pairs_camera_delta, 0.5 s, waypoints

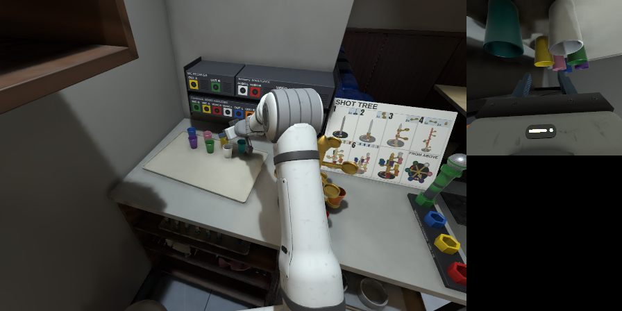R -31 -102 959, -50 3 86, -79 38 -47, 54. Base. Head -6 39. Camera 621, 0 -77 -63

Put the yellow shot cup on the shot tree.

position x=-12 y=+11 z=+26 rotation rx=+0.0 ry=+0.0 rz=+0.0 | base forward=+0 left=+0 turn_left=+0.0
